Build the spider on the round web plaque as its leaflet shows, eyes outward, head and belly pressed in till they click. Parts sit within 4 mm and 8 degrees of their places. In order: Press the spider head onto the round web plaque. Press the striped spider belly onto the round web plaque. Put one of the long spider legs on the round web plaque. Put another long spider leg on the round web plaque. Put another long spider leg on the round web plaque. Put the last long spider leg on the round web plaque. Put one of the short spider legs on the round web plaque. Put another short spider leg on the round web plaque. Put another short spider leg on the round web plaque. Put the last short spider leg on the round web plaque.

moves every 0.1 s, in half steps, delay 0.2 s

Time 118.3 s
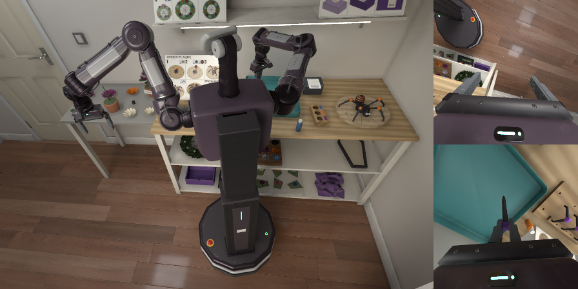C548 R562713579494599509416500445013e600629507 L361681454500600500400500490110e437584461

B507432452
B507433452
B507436454
B507438456
B506442459
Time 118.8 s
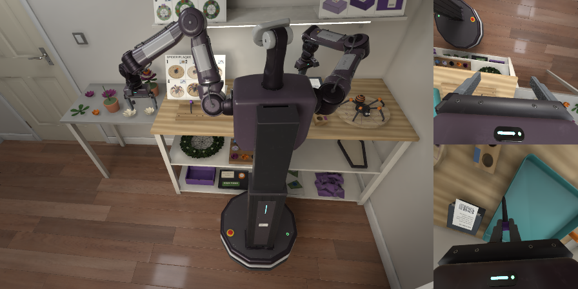C548 R627713573495599510408500461013e651629495 L407681486500600500400500508110e482584480

B506446462
B505451466
B505457470
B505463474
B504470479
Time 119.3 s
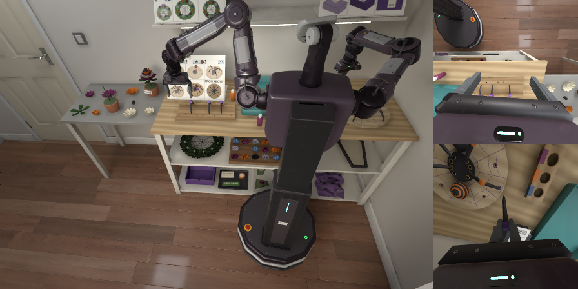C548 R677713560497599511403499475013e689629480 L446681505500600500403500522110e519584488

B503478484
B502486489
B501493495
hold
hold
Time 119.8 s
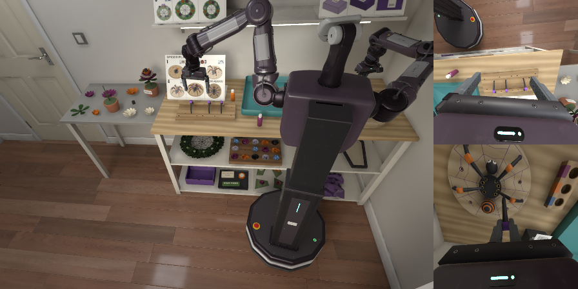C548 R695713553497599511402499480013e703629473 L462681511500600500404500528110e533584490

hold
hold
hold
hold
hold
